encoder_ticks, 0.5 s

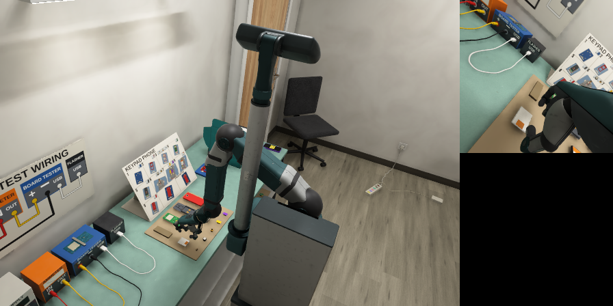R joints -91 55 123 -36 4, 31 458 54, -4 0 -100, 3 100 0, 29, tips 16 17 107, 16 78 107, 6 44 74. Torso joints 790. Base. Camera -783 -78 1150, 76 34 -55, 46 -88 9
1007,2679,3453,1642,2094,29,16,17,107,16,78,107,6,44,74,790,0,0,2048

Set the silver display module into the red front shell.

1005,2706,3435,1633,2095,29,16,17,107,16,78,107,6,44,75,790,0,0,2048
